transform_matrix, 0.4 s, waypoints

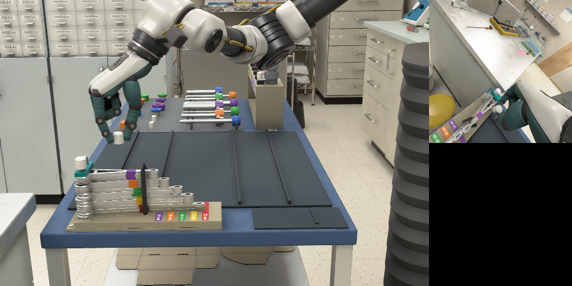R 464 -603 157, -1 0 -100, 65 -76 -1, 4, tips 15 33 124, 16 60 126, 7 45 63, -10 43 56, -22 42 51. Base. Camera 1245 -139 426, -89 -33 -31, -34 94 -1
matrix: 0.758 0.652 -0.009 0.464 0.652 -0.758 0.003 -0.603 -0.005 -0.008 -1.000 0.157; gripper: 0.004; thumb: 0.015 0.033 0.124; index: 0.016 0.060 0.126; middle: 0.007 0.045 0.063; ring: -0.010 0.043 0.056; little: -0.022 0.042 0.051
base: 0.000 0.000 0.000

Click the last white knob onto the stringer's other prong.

matrix: 0.758 0.652 -0.010 0.474 0.652 -0.758 0.003 -0.629 -0.005 -0.009 -1.000 0.153; gripper: 0.000; thumb: 0.017 0.051 0.118; index: 0.019 0.042 0.119; middle: 0.006 0.045 0.063
